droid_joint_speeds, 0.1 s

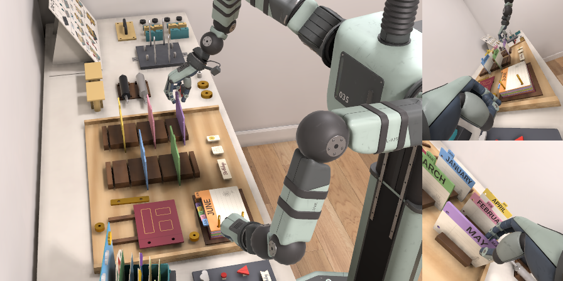R joints 132 57 -57 98 -54 9 -49, 316 -571 110, 11 8 -99, 96 -25 8, 18, tips 12 24 105, 20 54 106, 6 55 106, -8 34 55. L joints 103 -6 -10 92 -65 -1 -56, 423 12 101, -21 -32 -92, -30 92 -25, 0, tips 18 -37 68, 14 -41 105, 5 -36 63, -8 -34 56. Torso joints 814. Base. Camera 905 812 1087, -36 -71 -60, -89 45 1

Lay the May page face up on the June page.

[-0.01, 0.03, 0.00, -0.03, -0.01, -0.01, -0.01, 0.83, -0.001, 0.040, 0.000, 0.000, -0.031, 0.000, 0.000, -0.032, -0.001, 0.000, 0.000, 0.000, 0.00, 0.00, 0.00, 0.00, 0.00, 0.00, 0.00, 1.00, 0.000, 0.000, 0.000, 0.000, 0.000, 0.000, 0.000, 0.000, 0.000, 0.000, 0.000, 0.000, 0.000, 0.000, 0.000, 0.00]
